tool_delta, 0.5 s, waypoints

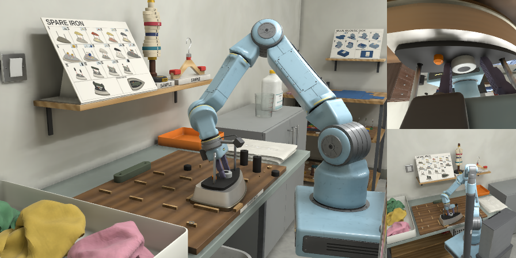R 92 416 1214, 33 94 -12, 32 1 95, 50. Base. Camera 513, 0 22 98, 100 0 0

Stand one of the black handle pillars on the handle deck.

R501585467500500500489
